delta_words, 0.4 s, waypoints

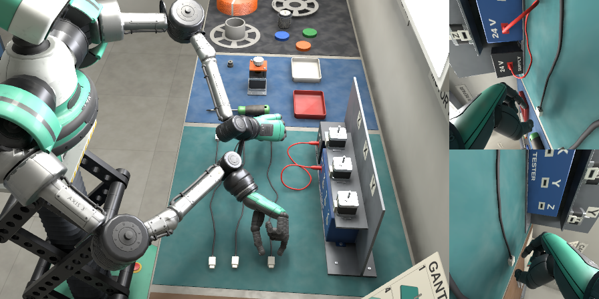R 104 942 662, -1 59 -81, 100 0 -2, 15, tips 15 26 125, 15 68 125, 7 44 74, -10 40 66, -22 39 60. L 134 936 1077, 10 59 80, -99 0 12, 14, tips 15 -26 124, 15 -68 125, 7 -43 74, -10 -40 66, -21 -39 60. Base. Camera 1840, 0 68 73, 100 0 0

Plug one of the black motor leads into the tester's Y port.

R right 1 down 23 tipaway 0 close 1t501499499i500500500m500500500r500500500l500500500 L down 30 away 1 ccw 2 close 1t500500500i500500500m500499499r500500499l500500500 B500500500
